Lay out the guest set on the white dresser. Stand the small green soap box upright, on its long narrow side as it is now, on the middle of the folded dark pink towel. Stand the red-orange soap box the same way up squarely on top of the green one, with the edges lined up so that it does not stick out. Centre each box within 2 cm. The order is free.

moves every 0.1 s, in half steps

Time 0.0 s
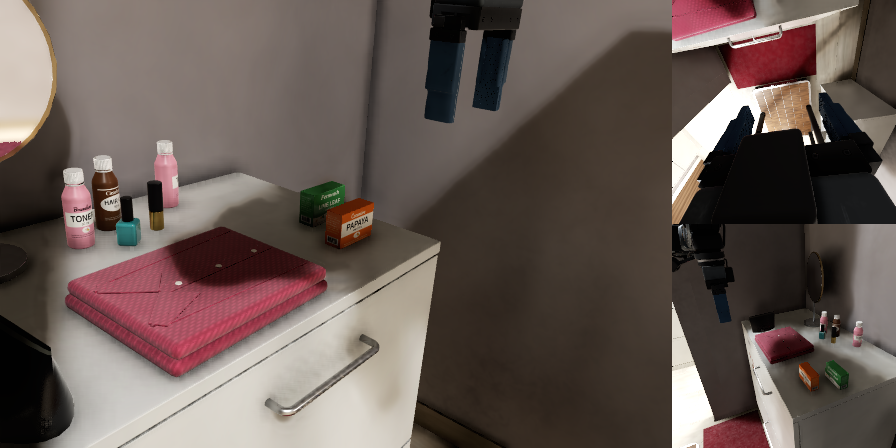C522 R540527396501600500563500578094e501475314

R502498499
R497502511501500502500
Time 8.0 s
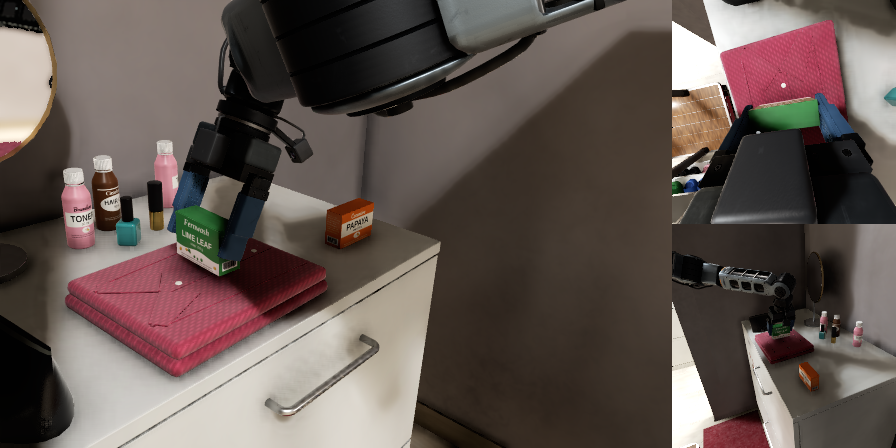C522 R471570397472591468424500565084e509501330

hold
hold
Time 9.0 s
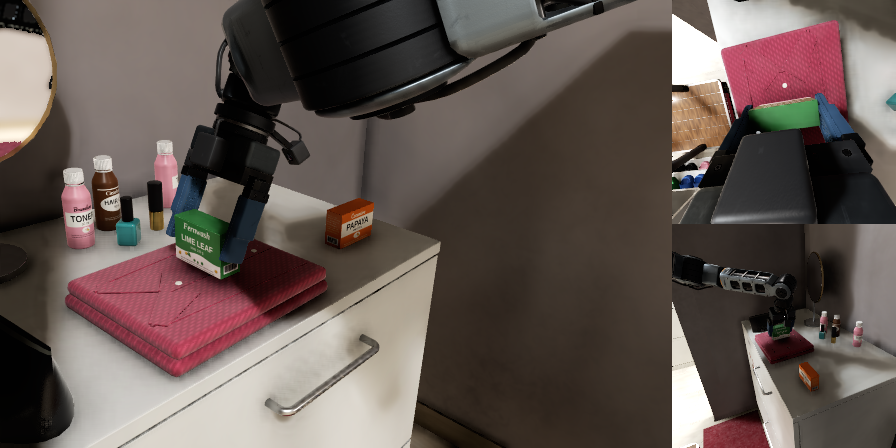C522 R471571397474591467422500562084e510501330

R502502499
R502506499
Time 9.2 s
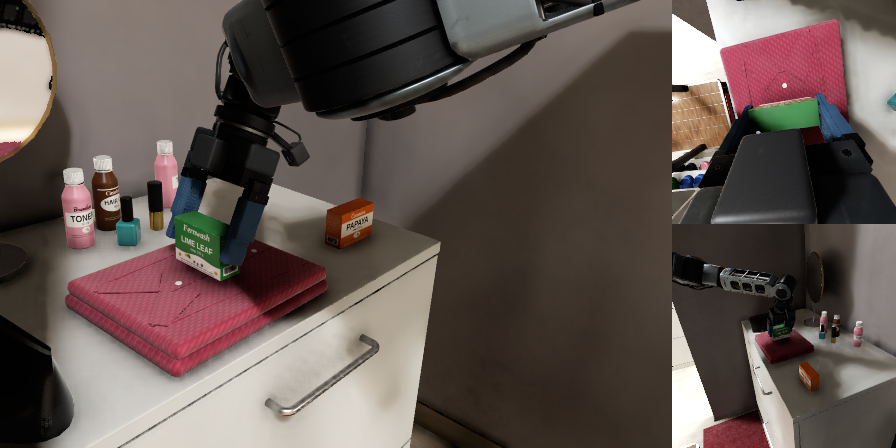C522 R471572397474591467422500562084e510501330

R502508499e506512505
R502506499
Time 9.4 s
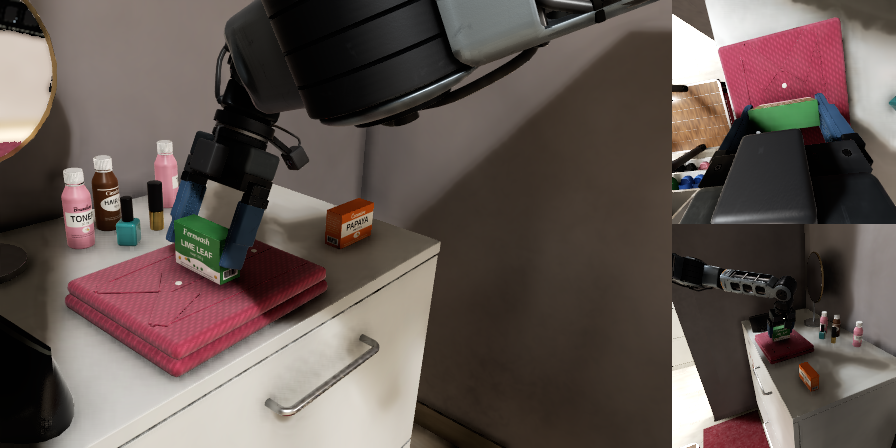C522 R471573397474591467422500562084e510502330

R502506499
R502506499
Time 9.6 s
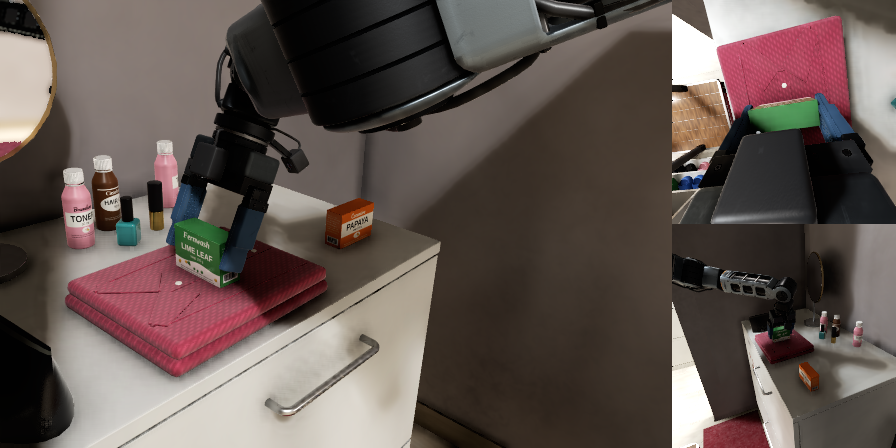C522 R471573397474591467422500562084e511503331

R502508499
R502496499
hold
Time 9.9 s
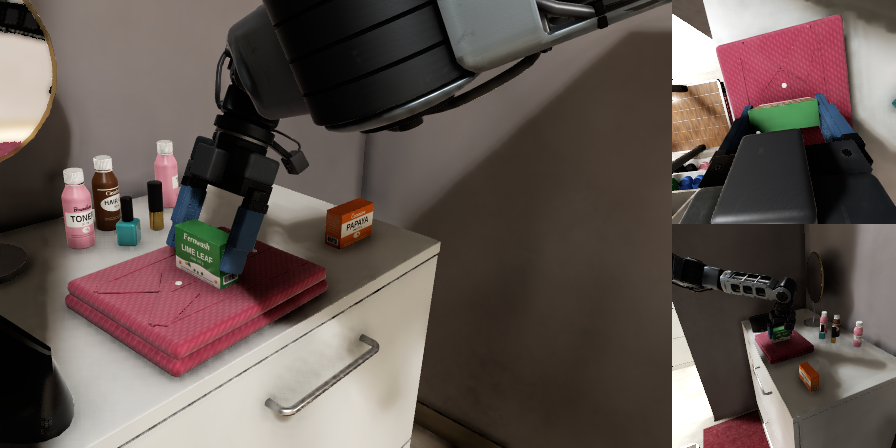C522 R471574397474591467422500562084e511503331

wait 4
R502496499500500500510
hold
hold
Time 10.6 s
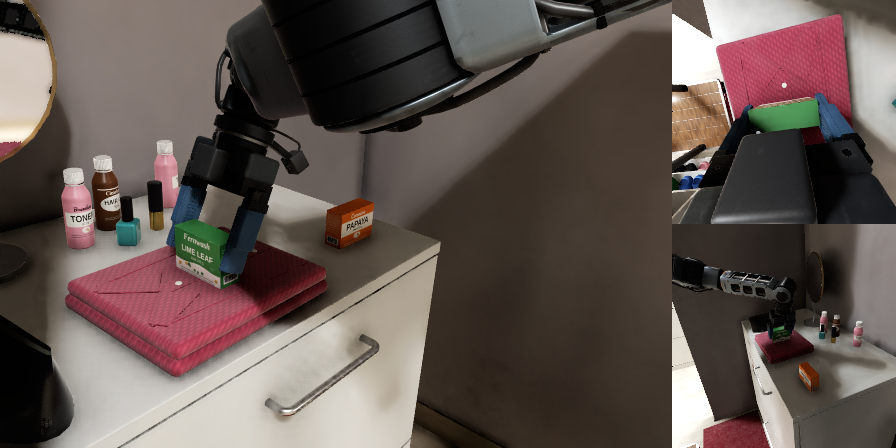C522 R471574397474591467422500562084e511503331

hold
hold
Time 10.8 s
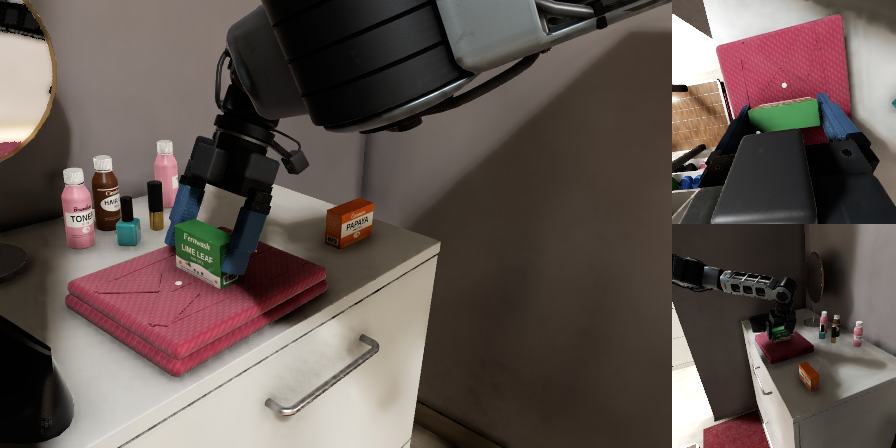C522 R471574397474591467422500562091e511503331

hold
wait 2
R502486499
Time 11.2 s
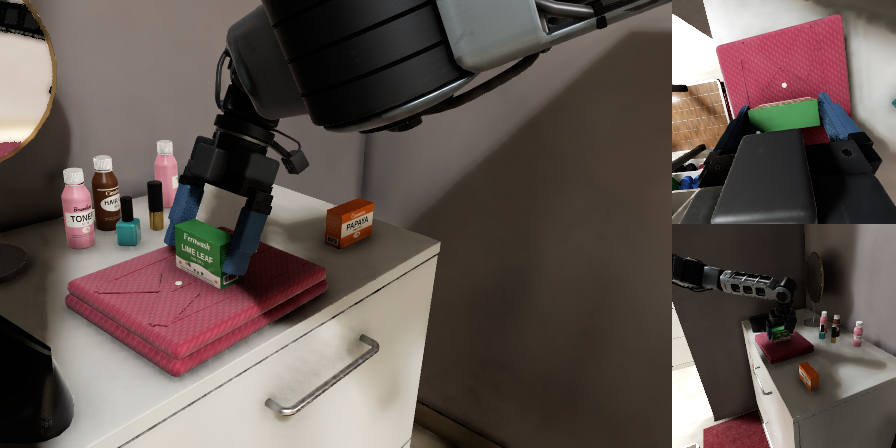C522 R471574397474591467422500562094e511503331

R502472499
R502458499
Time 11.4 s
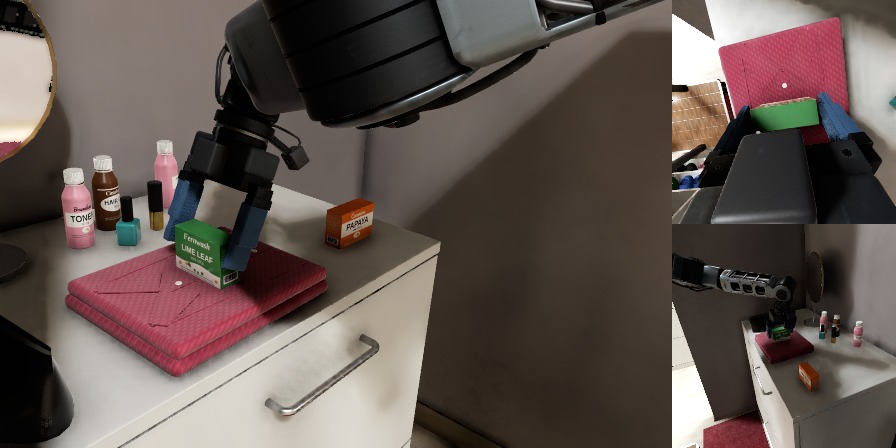C522 R471572397474591467422500562094e510502330

R503452501e486468496
R503444501e480454498
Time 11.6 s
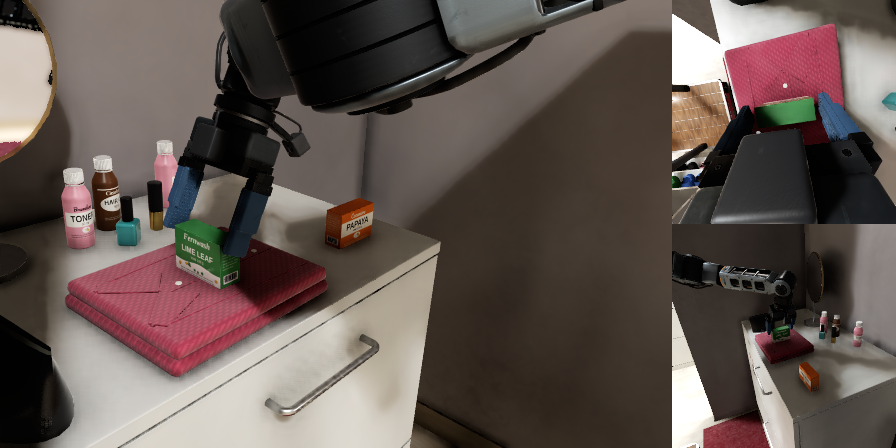C522 R471567397474591467422500562094e509499330

R503436501499502503500
R508436506498512501500
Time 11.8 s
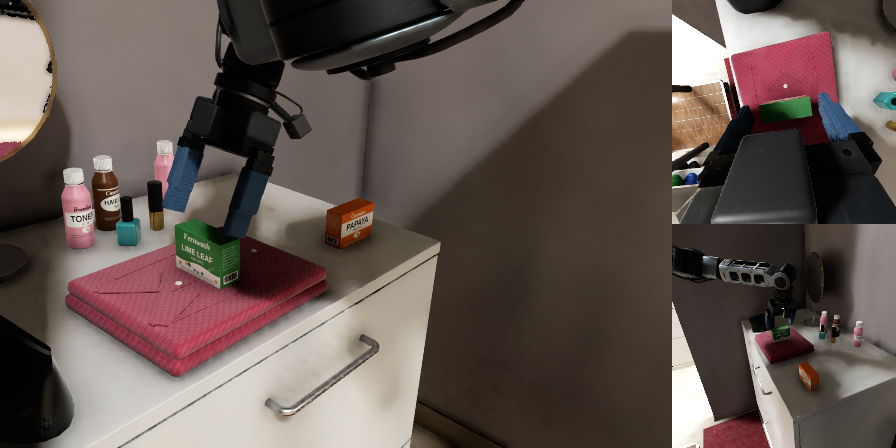C522 R471563397474591467422500562094e507494329

R515442516500522500500e480446498
R527460527500530500500e484450503
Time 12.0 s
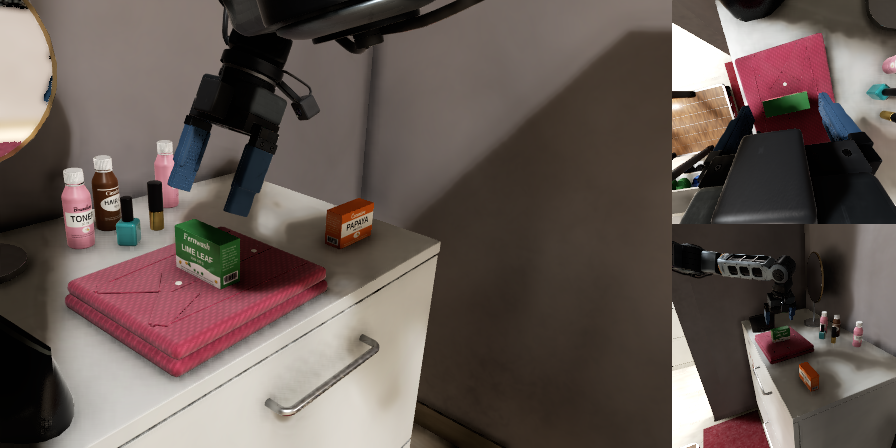C522 R472555399471591469427500568094e505489328

R537478539500536500500e493472511
R543498545499538498500
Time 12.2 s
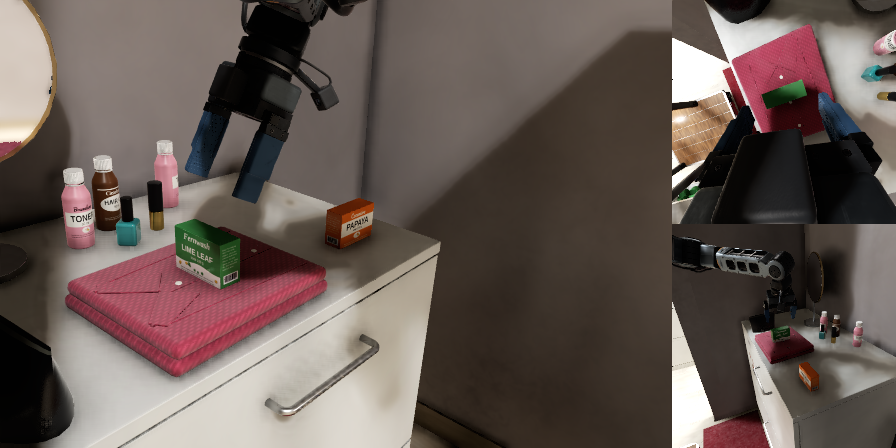C522 R476553402467591473436500577094e504486329

R544506547500538500500
R546510546500538500500
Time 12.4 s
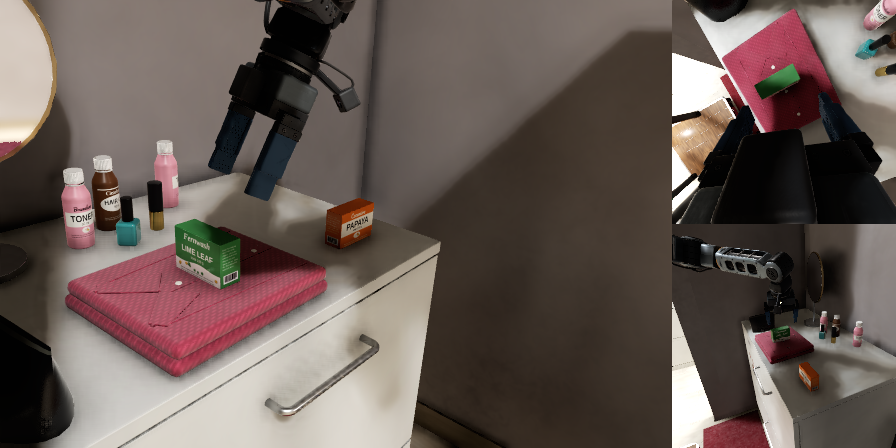C522 R480554407464591478448500585094e504486331

R546510546500538500500
R543508545500538500500
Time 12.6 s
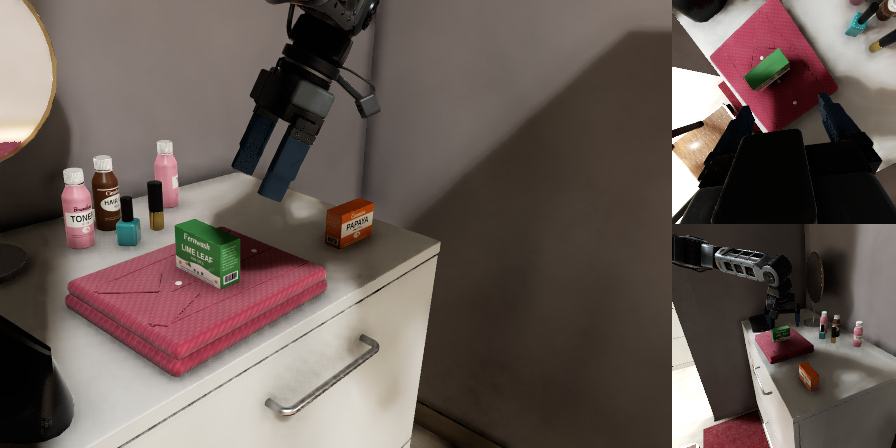C522 R484555411462591481457500590094e504485333

R546510546500538500500
R546510546500538500500e506508519
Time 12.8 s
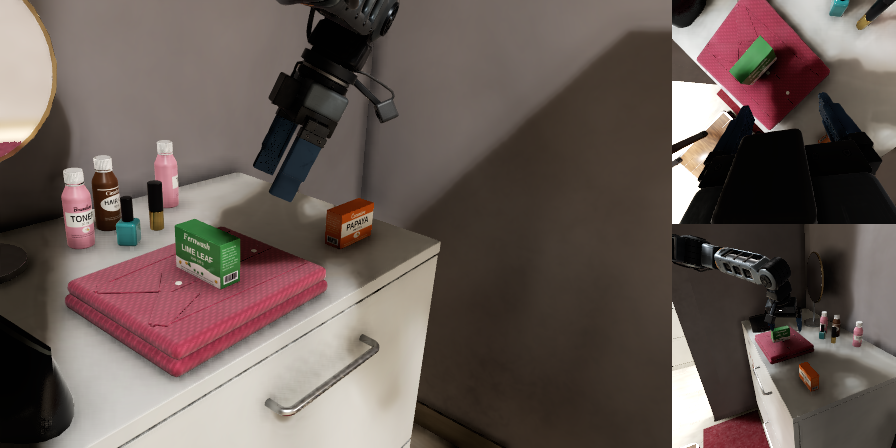C522 R489556417459590488473500596094e505485336

R546510548500538500500
R546510548500538500500
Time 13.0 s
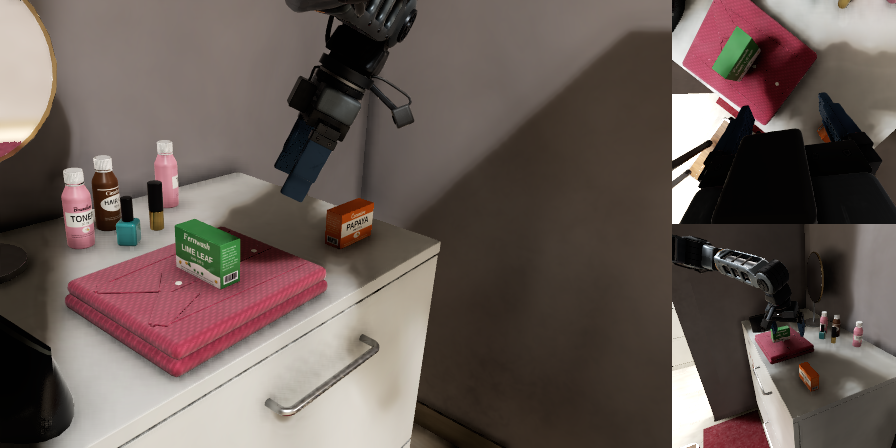C522 R493557421458590492483500599094e505486338

R546508546500538500500
R548508546500540500500
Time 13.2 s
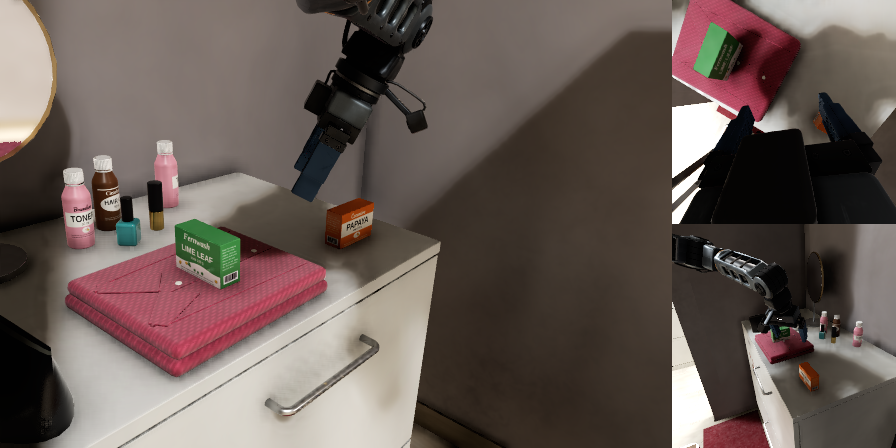C522 R499559427457590499500501600094e506486341

R548510546500538500500
R548510546500538500500
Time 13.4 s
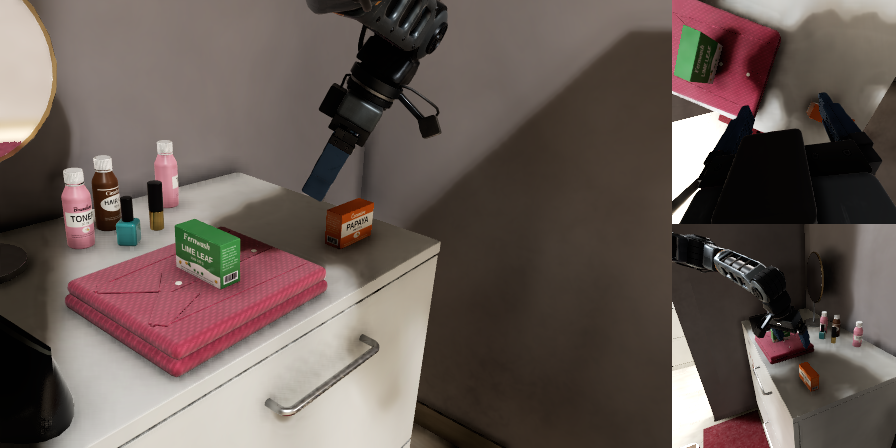C522 R504561432458590505514501599094e506485344

R546508546502538499500e508504525
R545508545502538499500e508508520
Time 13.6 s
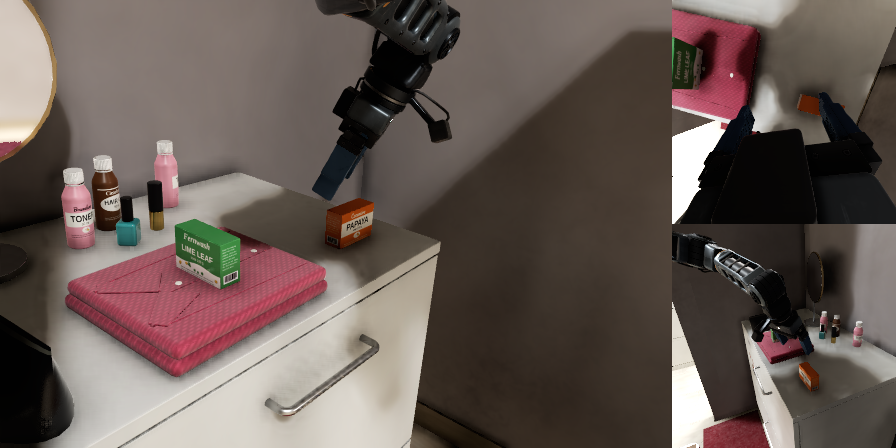C522 R508562437459590511528501596094e507485346

R545508543500538500500
R538506536500540500500
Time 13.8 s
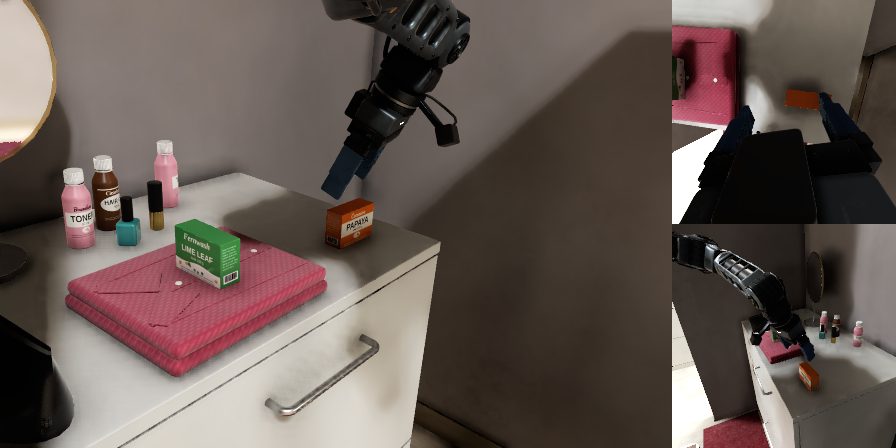C522 R513563441461590517540501591094e508486349

R532504530500538500500
R524502522500532500500
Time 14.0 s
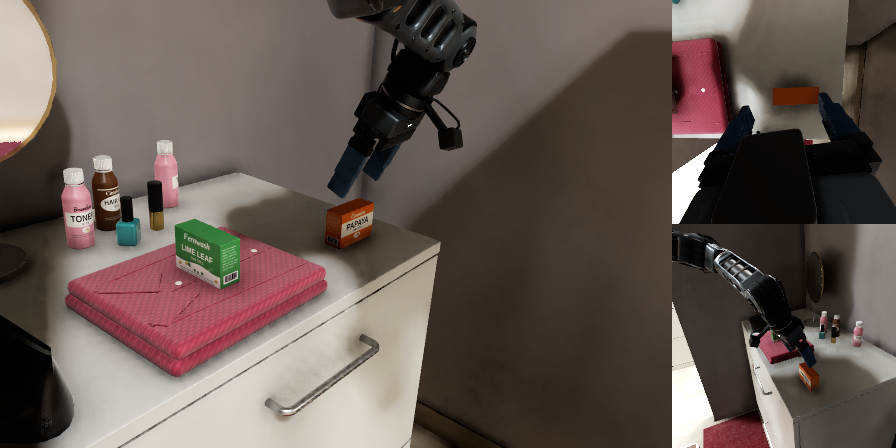C522 R515564444463590521550501586094e508485350

R517502516500524500500
R509498508500514500500
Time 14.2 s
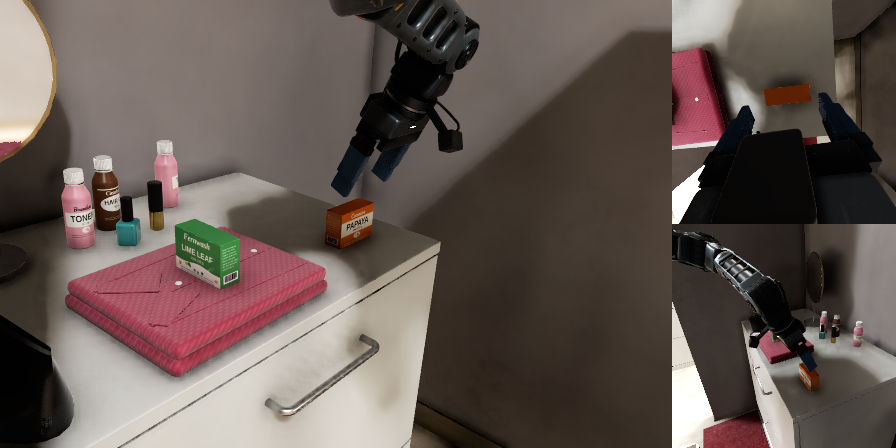C522 R518564446466590525561501579094e508484350

hold
R502496499
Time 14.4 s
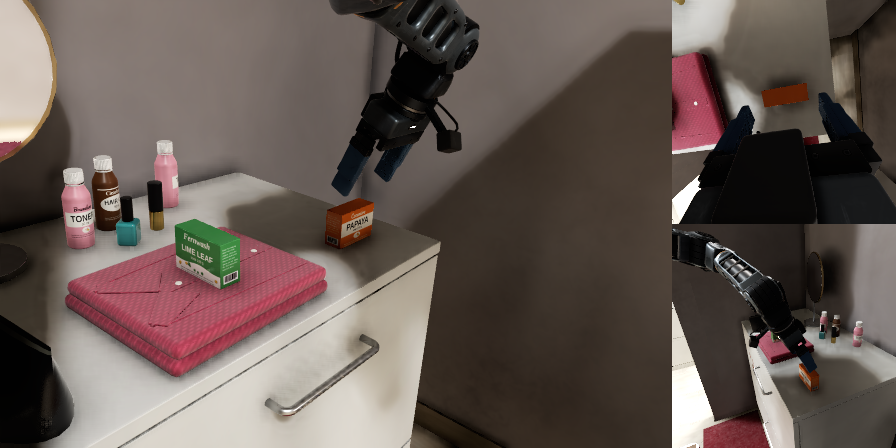C522 R518564447466590526563501578094e508484350

hold
R502500499
R497516503
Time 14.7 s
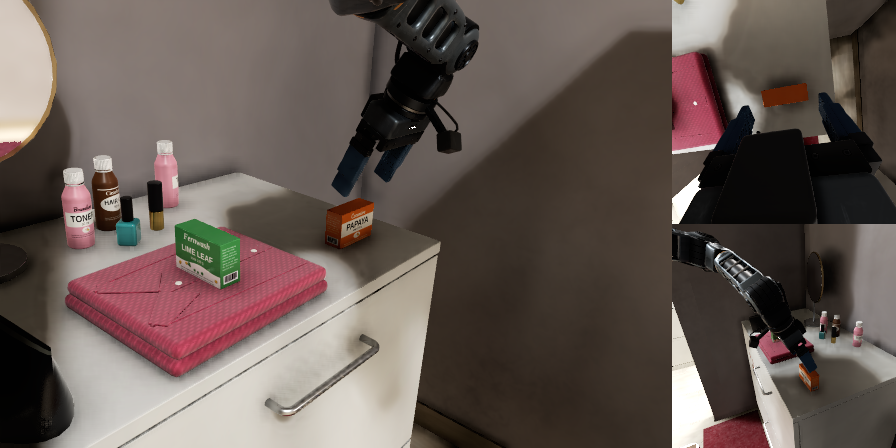C522 R518565447466591526563501578094e508484350

R494534506
R490546509
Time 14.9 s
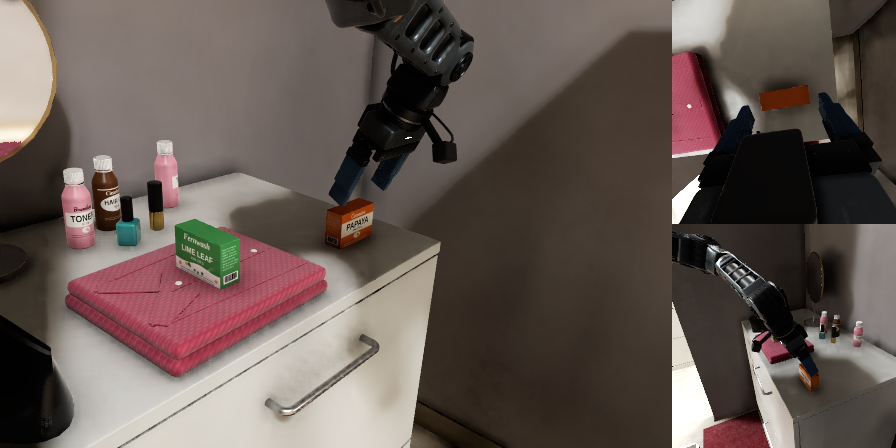C522 R517569448466591526562501578094e509486351

R487552510500502500500e515536508
R487552510
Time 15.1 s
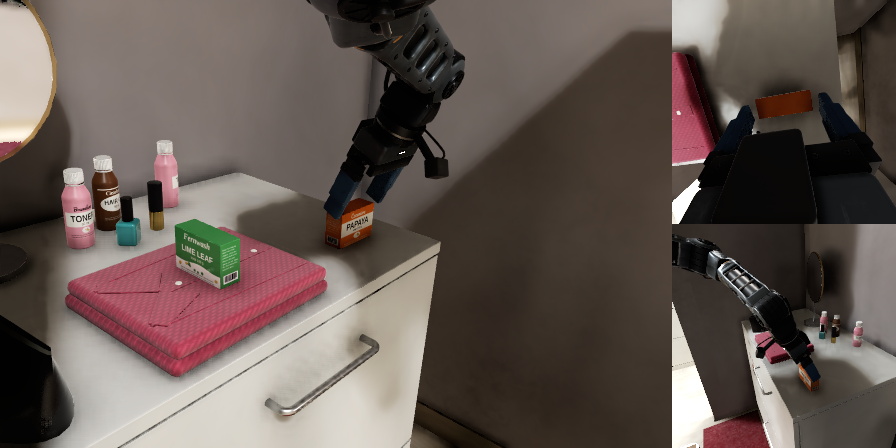C522 R516575449467591526563501578094e511489352

R490548507
R494536506
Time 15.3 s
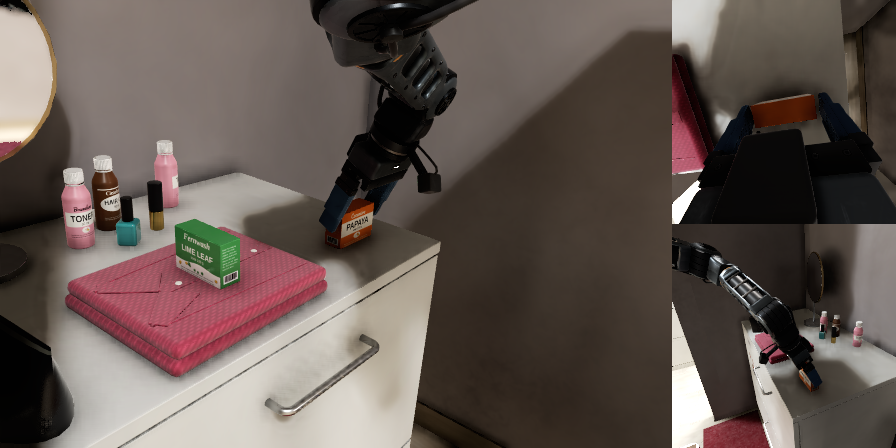C522 R515579450467591526563501578094e512493353

R495524504
R496510501
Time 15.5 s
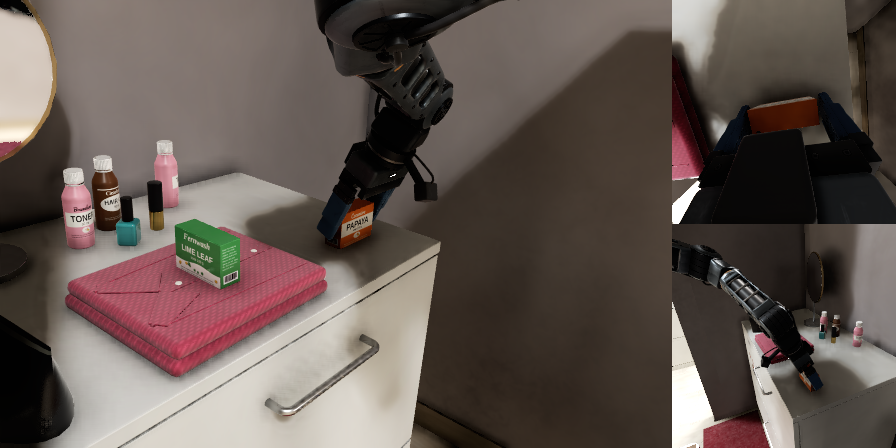C522 R514583450467591526563501578094e513494354

R500500500
hold
R502496499500500500480
hold
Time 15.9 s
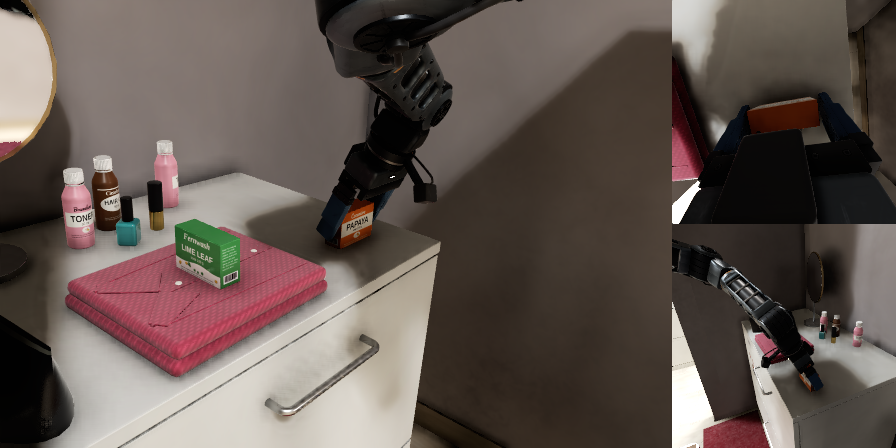C522 R514583450467591526563501578094e513494354

hold
hold
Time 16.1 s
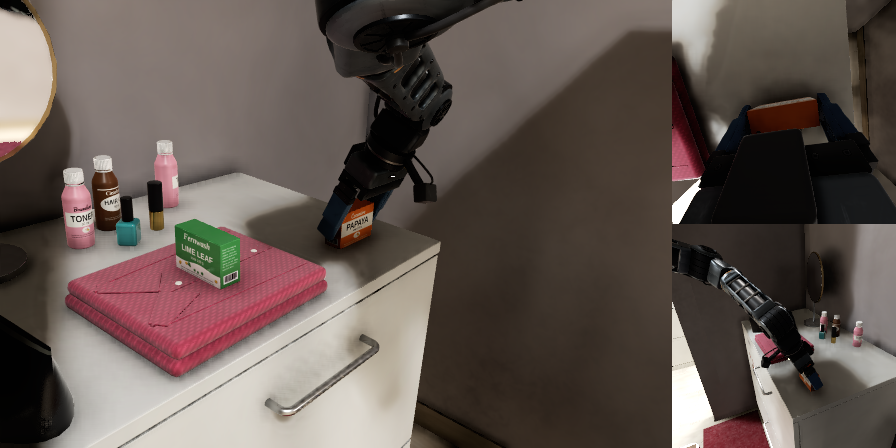C522 R514583450467591526563501578085e513494354

hold
hold
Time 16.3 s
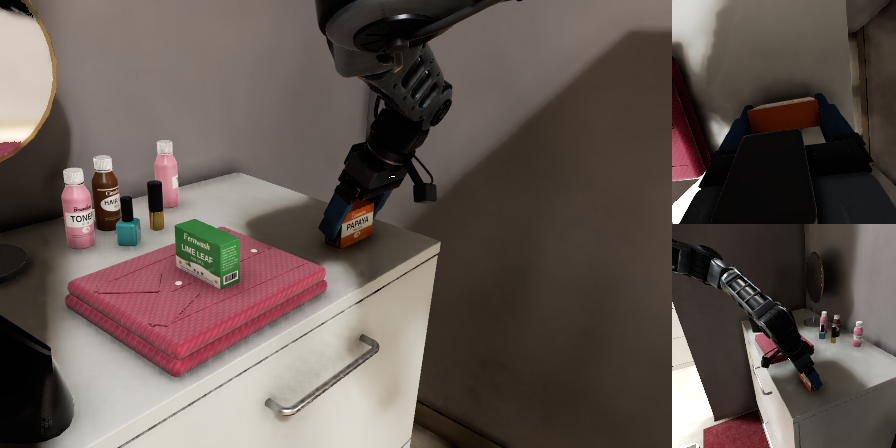C522 R514583450467591526563501578084e513494354

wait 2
R503484497
R505468494500498500500
